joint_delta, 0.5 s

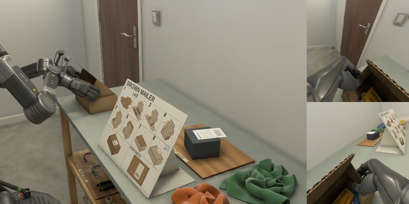R joints 28 27 -64 114 -23 -96 146, 469 -116 928, 73 29 -62, 36 -93 -1, 19, tips 15 30 124, 21 64 126, 4 63 125, -13 64 122, -28 66 109. L joints 14 13 -48 112 -37 -88 129, 470 89 933, 73 -30 -61, -38 -93 0, 1, tips 15 -37 124, 22 -53 126, 4 -52 124, -12 -46 122, -27 -50 109. Torso joints 377. Base. Camera -54 -1701 1571, 43 81 -39, 88 -47 -1

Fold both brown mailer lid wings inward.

R490555492578526504478524t500485500i500515499m500514500r501516499l500514500 L500500499497503502499499t501490497i499508497m500499500r500500500l500500500
